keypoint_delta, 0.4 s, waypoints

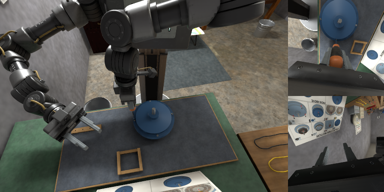R -169 397 143, 86 6 -51, 51 0 86, 46. L -67 459 300, 0 100 0, 8 0 -100, 29. Base. Camera 672, -3 81 58, 100 4 0

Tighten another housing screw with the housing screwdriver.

R500500500 L500506500492500529509500471 B500500500
